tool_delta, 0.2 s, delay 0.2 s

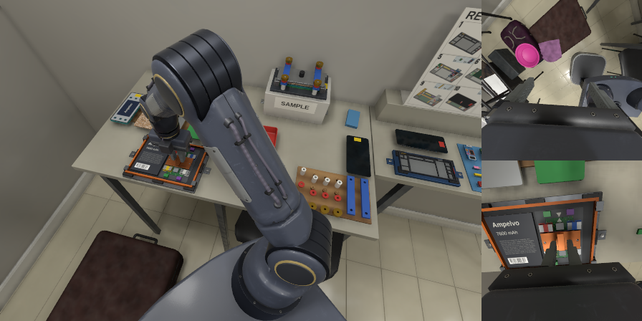R -202 627 442, 0 100 0, 97 0 -25, 20. L -506 309 -66, 0 100 0, 81 0 59, 110. Base. Head -36 56. Camera 674, 0 83 56, 100 0 0

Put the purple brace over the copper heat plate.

R507569490500500500500 L500500500500500500500
